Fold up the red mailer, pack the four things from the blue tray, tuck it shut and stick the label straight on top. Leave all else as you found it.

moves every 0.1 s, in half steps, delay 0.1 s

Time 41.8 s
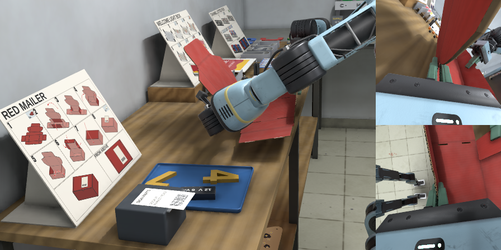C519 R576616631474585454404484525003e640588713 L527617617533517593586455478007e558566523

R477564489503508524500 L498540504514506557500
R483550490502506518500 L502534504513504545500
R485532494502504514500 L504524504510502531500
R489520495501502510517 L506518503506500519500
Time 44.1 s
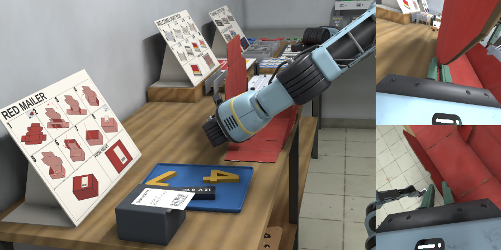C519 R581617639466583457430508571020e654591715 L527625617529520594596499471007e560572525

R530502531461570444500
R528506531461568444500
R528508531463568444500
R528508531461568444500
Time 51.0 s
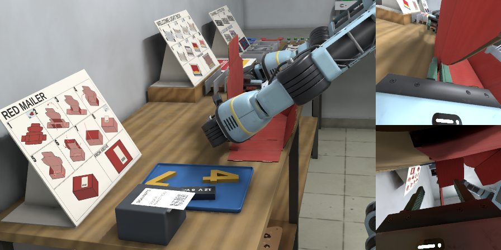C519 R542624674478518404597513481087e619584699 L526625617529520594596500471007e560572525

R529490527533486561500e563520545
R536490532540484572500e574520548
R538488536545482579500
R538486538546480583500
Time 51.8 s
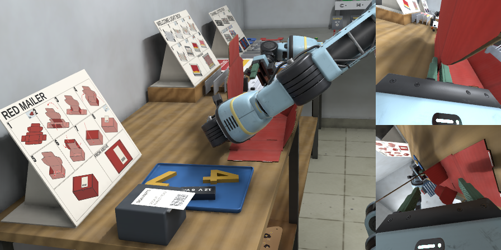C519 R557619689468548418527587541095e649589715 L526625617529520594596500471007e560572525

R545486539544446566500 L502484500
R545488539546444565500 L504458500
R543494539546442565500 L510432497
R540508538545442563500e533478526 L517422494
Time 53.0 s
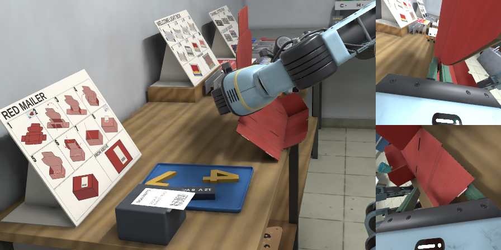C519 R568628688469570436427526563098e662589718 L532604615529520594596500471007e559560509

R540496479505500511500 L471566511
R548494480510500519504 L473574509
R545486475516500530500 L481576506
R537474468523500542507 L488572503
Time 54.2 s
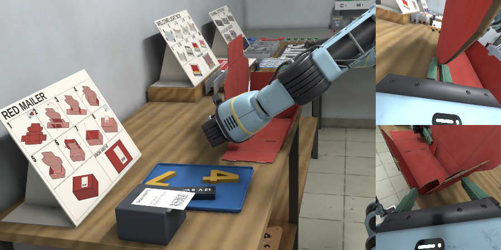C519 R573615658426555462435454561107e686601699 L526625616530520593595500469008e560572526

R450510463518500496500 L505504509500514500500
R455520459521498492494 L506504513500514498500
R462528452524496485500 L510502515500510498500
R464534450528492479493
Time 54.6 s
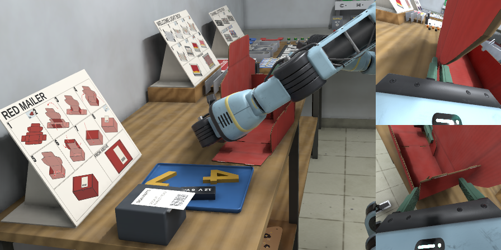C519 R567614652432567469429451551097e671605694 L524625614538521590592502461008e559572533

R465546456531490470500
R499500506492504505500 L498502502500500500500
R496500502496502502500
R494506497
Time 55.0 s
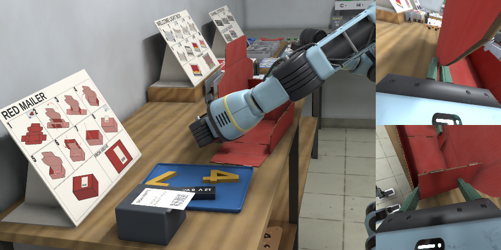C519 R566615649442577472421455542090e663605695 L523625614538521590592502461007e559572533

hold
L500502500500500500500
hold
hold
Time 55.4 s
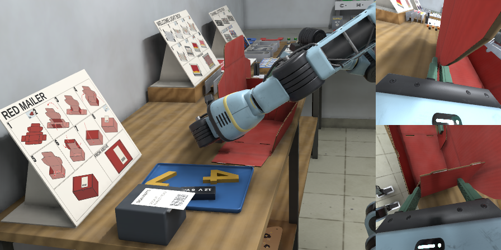C519 R565615649441577473422455542090e661605694 L523625614538521590592502461007e559572533

R500506502502500500500
R502504504502500500503
R517500512502500500503e521498506
R537496524500500500513e542494517
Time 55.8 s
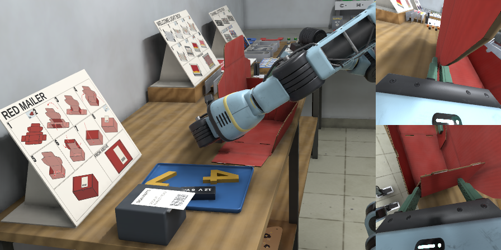C519 R567614650441576474422454542093e662605694 L523625614538521590592502461007e559572534

R550498533492506505500e575490524
R554502536483514510503e605488518
R551512526477518513500
R544522513476520515503
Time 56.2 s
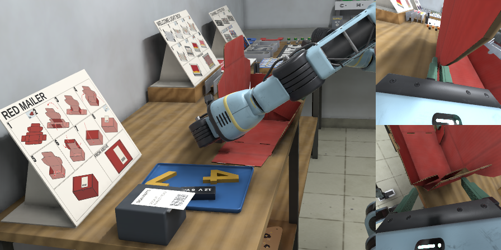C519 R578615656434570471429455554107e682603697 L523625614538521590592502461007e559572534

R541528507476522517500
R539526506476522517500
R527518505483514510500
hold
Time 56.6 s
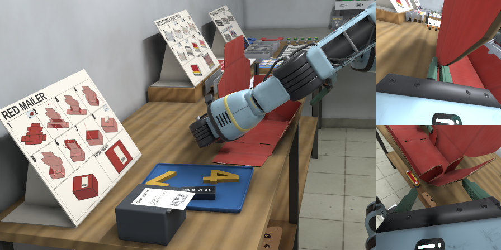C519 R586620657423557471442458570110e702599691 L523625614538521590592502461007e559572534

hold
hold
R492502479502504504500
R481502460507508505500
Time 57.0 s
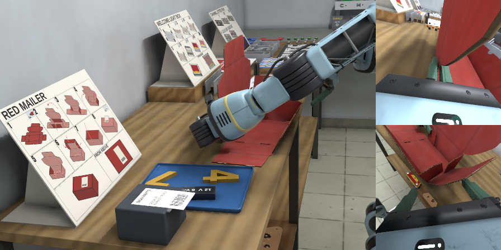C519 R585620656422556472444457570110e702600688 L523625614538521590592502461007e559572534

R475502453509508505500
R469500455509508505500
R462496466508506503500
R455494475508502499493
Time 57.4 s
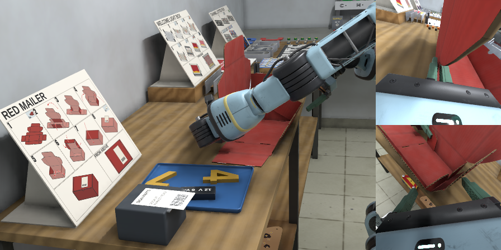C519 R579620646419555480449450570110e697607673 L523625614538521590592502461007e559572534

R448494484506500497500
R449496490504498496500e437520481
R467498496e458512489
R488500499502500500500e485504496
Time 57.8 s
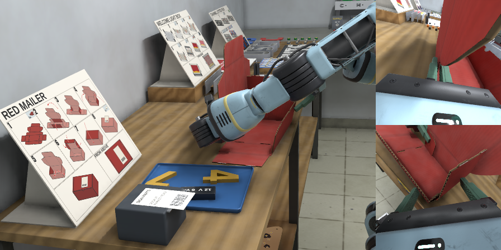C519 R569619644420557481447449568103e685611669 L523625614538521590592502461007e559572533

R498500500
R500500500500500500500
hold
hold
R488502481509494489500
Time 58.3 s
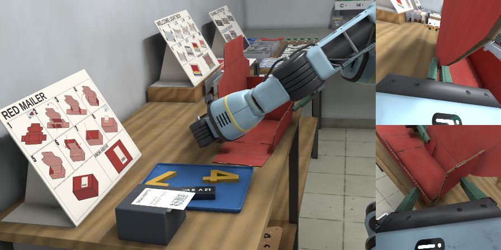C519 R569619644420557482448449568103e685611669 L523625614538521590592502461007e559572533

R476506464517486476493
R474514463522484467500
R481522472524484463487
R488530481524484459500
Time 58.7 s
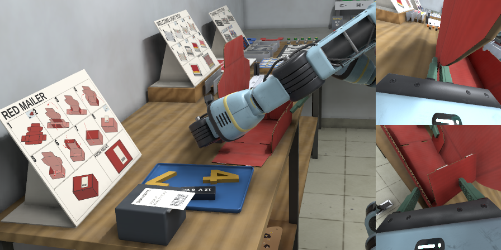C519 R565621638436575485431453555089e667612667 L523625613538521590592502461007e559572533

R492534487523486455486
R495534492521486453500
R496532496519488454500
R496522498511492471500
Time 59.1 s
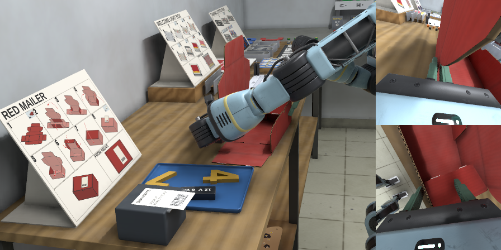C519 R564627636465594493414471541075e648610665 L523625613537521590592502461007e559572533

R498508500505498487500
R500504504
hold
R502504504502498498510
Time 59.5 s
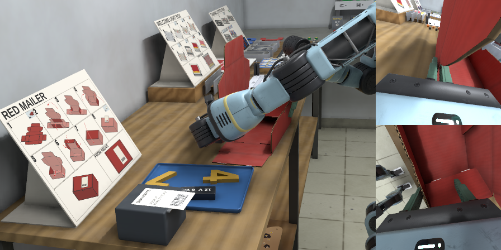C519 R564628636471595494412475540075e645609664 L523625613537521590592502461007e559572533

R515514508510482481500
R526524517518462466510
R525522527523446473500e470486534
R516516538521436490500
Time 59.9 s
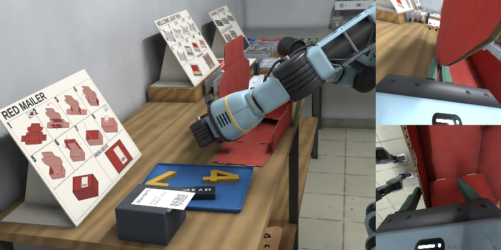C519 R568631640487599501402487514089e639607669 L523625614538521590592502461007e559572533

R509512541520432500500
R502510540519432504500
R490506535521434508500
R476504533522434514492 L500502500
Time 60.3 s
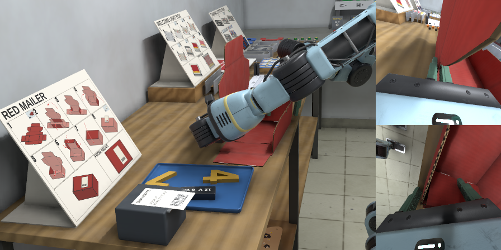C519 R568633648484598508408488463089e638604683 L523625614538521590592502461007e559572533

R467502530524434515500
R465502526526436517487
R454498519528438519500e484474538
R447496512532442518480
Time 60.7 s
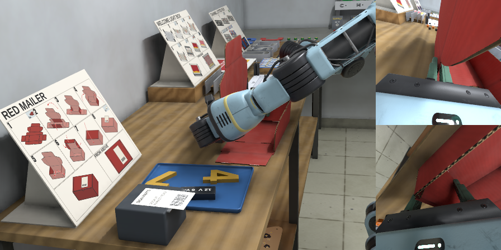C519 R560633654467593515438490422071e636598694 L523625614538521590592502461007e559572533

R449494508530452517500
R458496507524464515460
R473498507513480513460
R484500504505492509460
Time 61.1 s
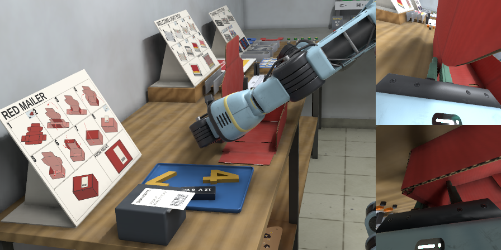C519 R552632656453586520462501407029e632594699 L522625613537521591593502462007e559572533

hold
hold
hold
R494504497
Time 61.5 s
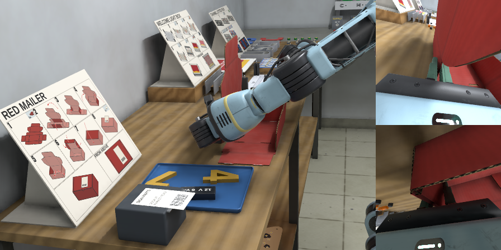C519 R552632656450585518465499406022e633593700 L522625613536521591593502463007e559572533

hold
R494504497
hold
hold
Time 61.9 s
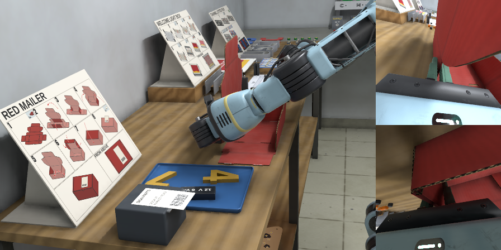C519 R552632656450585517465499406022e634593700 L522625613536521591593502463007e559572533

hold
hold
R494502501504494500510
R492500505506484499504
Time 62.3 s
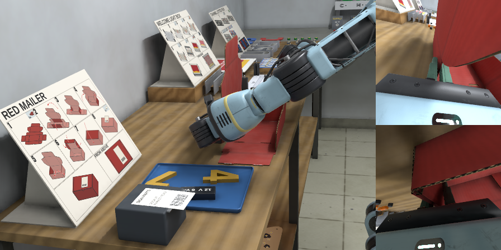C519 R551632657450585516467499406024e634593701 L522625613536521591593502462007e559572533

R485498508504488498500
R477500511502496498500
R471500509
R471500509502500502474
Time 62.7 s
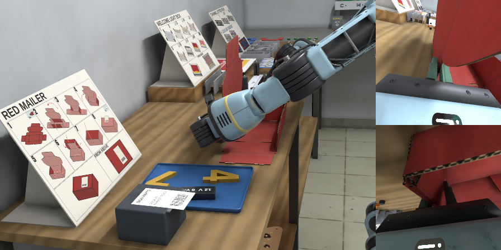C519 R547632658450585515473501404026e631591702 L523625614537521591593502462007e559572533

R481500508
R491500505
hold
hold
